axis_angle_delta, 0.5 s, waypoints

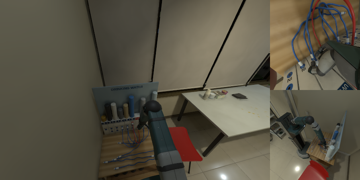R 636 -59 880, 47 -58 -66, 0 75 -66, 13, tips 17 27 107, 17 67 108, 7 43 74. Camera 28 156 1775, 83 -16 -54, -19 -98 0

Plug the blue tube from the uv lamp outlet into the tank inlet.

position: -0.8 0.5 2.1; rotation: 0.86 -0.25 -0.45 0.4; gripper: 1.1; thumb: 0.0 0.1 -0.1; index: 0.0 -0.1 0.0; middle: 0.0 0.0 0.0
